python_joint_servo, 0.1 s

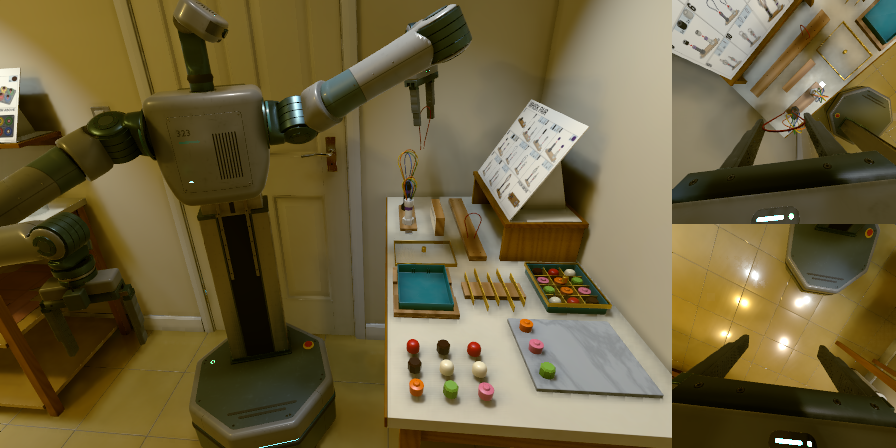R joints 61 50 -69 128 -106 100 -107, 465 -236 78, 0 0 -100, 0 100 0, 128. L joints 131 48 47 115 -111 -86 43, -74 678 362, -2 12 -99, 59 -80 -11, 73. Torso joints 730. Base. Camera 1152 160 635, -88 14 -45, 18 98 -6
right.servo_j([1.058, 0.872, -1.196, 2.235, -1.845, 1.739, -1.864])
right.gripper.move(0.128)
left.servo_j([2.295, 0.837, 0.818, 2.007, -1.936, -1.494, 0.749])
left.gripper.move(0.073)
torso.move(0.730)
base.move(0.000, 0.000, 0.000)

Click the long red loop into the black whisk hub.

left.servo_j([2.316, 0.890, 0.737, 2.042, -1.937, -1.516, 0.841])
left.gripper.move(0.063)
